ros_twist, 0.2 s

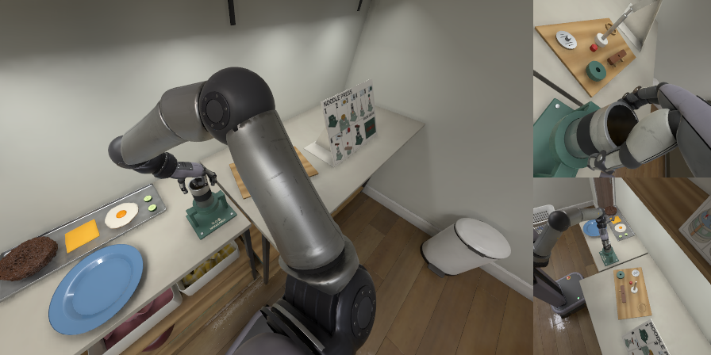R 487 -187 174, 0 0 -100, -36 -93 0, 67, tips 13 -1 104, 20 79 106, 6 79 106, -9 34 55. Base. Head -49 47. Camera 104 -61 585, 45 -51 -73, -75 -66 0

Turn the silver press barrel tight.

twist: {linear: {x: -0.001, y: 0.002, z: 0.004}, angular: {x: 0.01, y: 0.00, z: 2.05}}
gripper: {position: 0.067}
thumb: {thumb_x: 0.000, thumb_y: 0.000, thumb_z: 0.000}
index: {index_x: 0.000, index_y: 0.000, index_z: 0.000}
middle: {middle_x: 0.000, middle_y: 0.000, middle_z: 0.000}
ring: {ring_x: 0.000, ring_y: 0.000, ring_z: 0.000}
cmd_vel: {linear: {x: 0.000, y: 0.000}, angular: {z: 0.00}}
head: {pan: 0.00, tilt: 0.00}
